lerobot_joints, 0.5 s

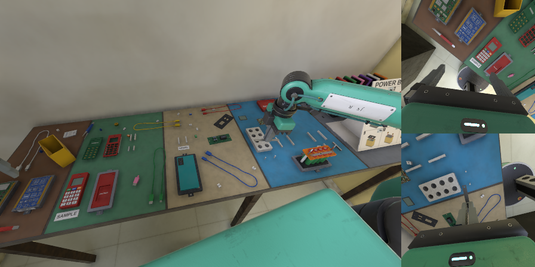R joints 98 85 -97 130 -87 88 -29, 407 -393 130, 1 5 -100, -96 28 0, 4. L joints 111 80 -98 121 -80 99 -115, 441 409 214, 0 -1 -100, 39 -92 1, 110. Torso joints 590. Base. Camera 129 -27 559, 65 -23 -73, -33 -94 0
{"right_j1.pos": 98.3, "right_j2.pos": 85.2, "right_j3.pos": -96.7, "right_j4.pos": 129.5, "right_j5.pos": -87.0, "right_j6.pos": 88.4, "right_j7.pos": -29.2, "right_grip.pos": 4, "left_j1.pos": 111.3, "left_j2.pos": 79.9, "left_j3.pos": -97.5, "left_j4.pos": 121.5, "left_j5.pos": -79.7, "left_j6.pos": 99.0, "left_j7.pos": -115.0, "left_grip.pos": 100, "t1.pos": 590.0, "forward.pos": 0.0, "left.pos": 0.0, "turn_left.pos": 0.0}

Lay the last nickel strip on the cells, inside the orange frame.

{"right_j1.pos": 98.6, "right_j2.pos": 101.2, "right_j3.pos": -93.7, "right_j4.pos": 125.9, "right_j5.pos": -87.5, "right_j6.pos": 93.9, "right_j7.pos": -53.3, "right_grip.pos": 4, "left_j1.pos": 111.3, "left_j2.pos": 79.8, "left_j3.pos": -97.5, "left_j4.pos": 121.4, "left_j5.pos": -79.7, "left_j6.pos": 99.1, "left_j7.pos": -115.0, "left_grip.pos": 100, "t1.pos": 589.8, "forward.pos": 0.0, "left.pos": 0.0, "turn_left.pos": 0.0}
